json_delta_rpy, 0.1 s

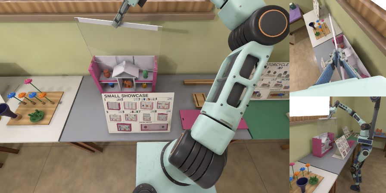R 556 253 565, 16 61 -78, 97 -25 1, 4. Base. Camera -8 135 810, 56 -1 -83, -1 -100 0

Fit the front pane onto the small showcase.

{"arm": {"position": {"x": 0.3, "y": 2.4, "z": -1.3}, "rotation": {"roll": 0.0, "pitch": 0.0, "yaw": 3.6}, "grip": 0.00}}
